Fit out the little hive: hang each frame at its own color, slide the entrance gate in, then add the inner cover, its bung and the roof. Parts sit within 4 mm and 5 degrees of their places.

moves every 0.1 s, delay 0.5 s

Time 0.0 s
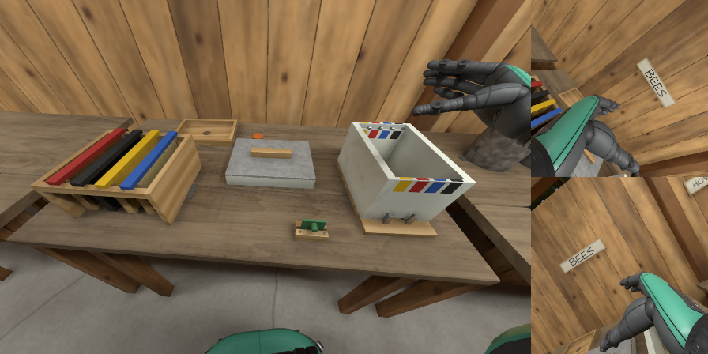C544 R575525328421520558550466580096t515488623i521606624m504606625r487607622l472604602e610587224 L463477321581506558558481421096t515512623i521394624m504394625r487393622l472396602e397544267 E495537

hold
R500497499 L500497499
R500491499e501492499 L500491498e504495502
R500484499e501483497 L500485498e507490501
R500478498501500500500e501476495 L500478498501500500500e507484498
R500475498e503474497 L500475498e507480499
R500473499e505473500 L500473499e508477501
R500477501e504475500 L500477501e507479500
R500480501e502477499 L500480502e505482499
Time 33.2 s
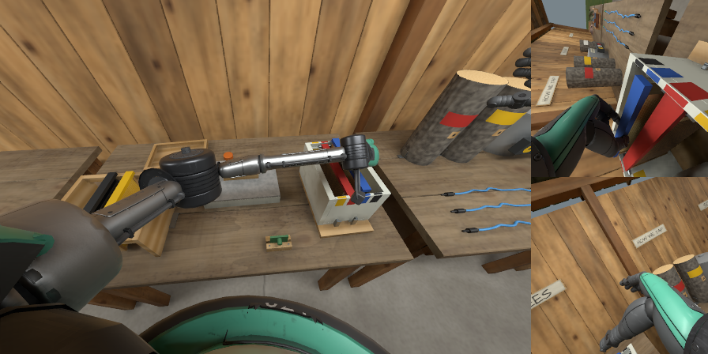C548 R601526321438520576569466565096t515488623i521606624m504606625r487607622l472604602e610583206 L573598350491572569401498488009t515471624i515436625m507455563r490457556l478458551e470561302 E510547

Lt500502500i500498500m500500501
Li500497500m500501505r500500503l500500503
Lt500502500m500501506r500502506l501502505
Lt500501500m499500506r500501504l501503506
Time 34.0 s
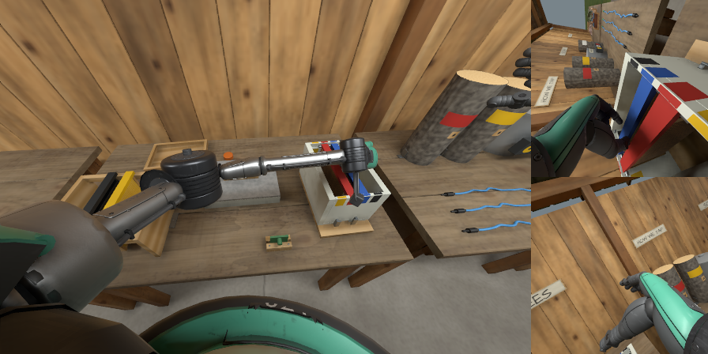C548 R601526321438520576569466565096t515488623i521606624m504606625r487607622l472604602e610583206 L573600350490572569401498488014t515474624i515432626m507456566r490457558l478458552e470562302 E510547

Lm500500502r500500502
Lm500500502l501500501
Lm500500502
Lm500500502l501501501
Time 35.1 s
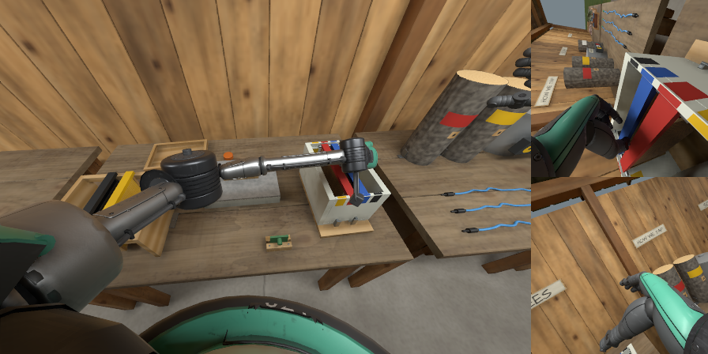C548 R601526321438520576569466565096t515488623i521606624m504606625r487607622l472604602e610583206 L573599350490572569401498488015t515475624i515431626m506457574r490460566l479461560e470561302 E510547

L473439497492492491500e480483510
L465441495492492491500
L457447494493492491500
L450452493493492492500
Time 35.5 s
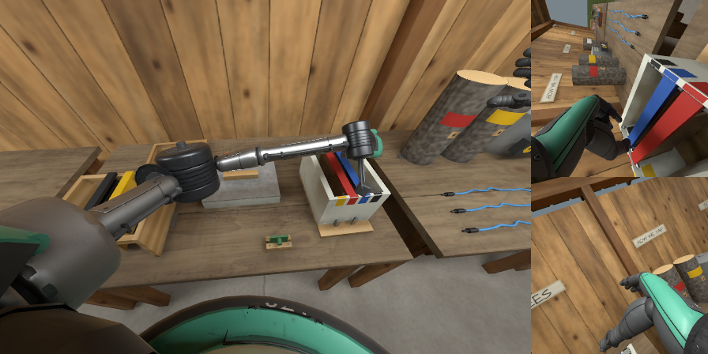C548 R601526321438520576569466565096t515488623i521606624m504606625r487607622l472604602e610583206 L572588350491574567401501485020t515478624i515428626m506457574r490460566l479461560e468558304 E510547

L445460491493493493500
L441466491493494493500
L437473490494495494500
L435477490495495495500
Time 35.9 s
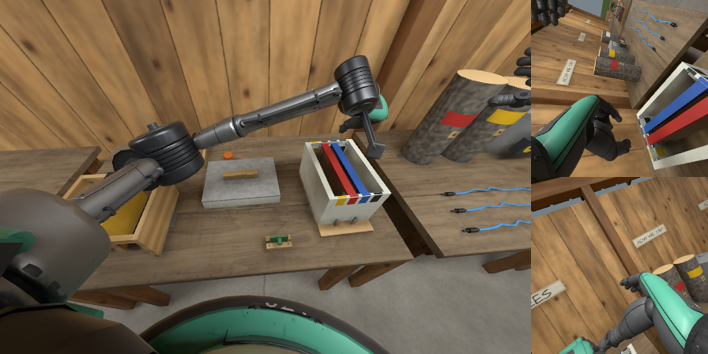C548 R601525321438520576569466565096t515488623i521606624m504606625r487607622l472604602e610583206 L558560348495582557405513473021t515478624i515428626m506457574r490460566l479461560e455550309 E510547

L434483489495495495500
L433487489496496496500
L433491489497498497500
L432494489497498498500
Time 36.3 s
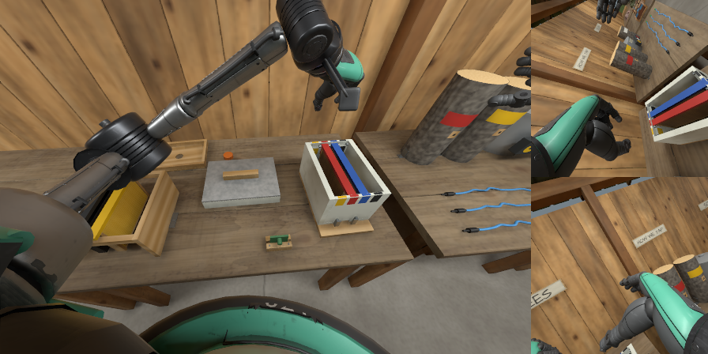C548 R601525321438520576569466565096t515488623i521606624m504606625r487607622l472604602e610583206 L534543344500588548410521462021t515479624i515428626m506457574r490460566l479461560e437550308 E510547

L432499489
L435502489499500500500e442493445
L449503491e454490449
L463503493e468488458
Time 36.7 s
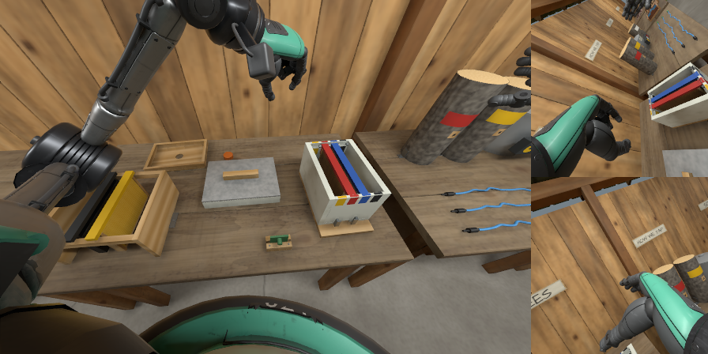C548 R601525321438520576569466565096t515488623i521606624m504606625r487607622l472604602e610583206 L506536339504590544414525456021t515479624i515428626m506457574r490460566l479461560e414552299 E510547

L470504495500501501500e473483459
L474503496e477482461
L472504495501502502500
L460507493501502502500
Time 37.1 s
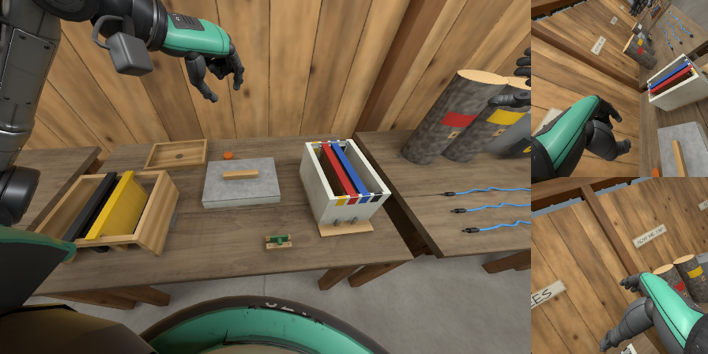C548 R601525321438520576569466565096t515488623i521606624m504606625r487607622l472604602e611583206 L478536335505591542415526455021t515479624i515428626m506457574r490460566l479461560e391550278 E510547

L449511492502502502500
L442517491502503503500
L438521490503504505500e519546475
L437525489504504506500e518537473
